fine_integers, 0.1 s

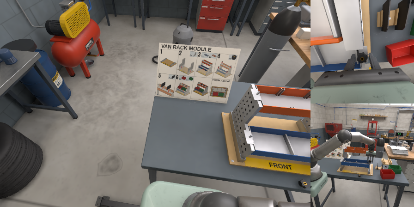R 335 -518 139, 0 0 -100, -1 -100 0, 40. Base. Camera 8 160 682, 62 9 -78, 14 -99 0
33496,-51770,13867,31377,-96,-4,4031,0,0,0

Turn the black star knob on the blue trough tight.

33556,-51742,13941,31359,727,7,4031,0,-9,0
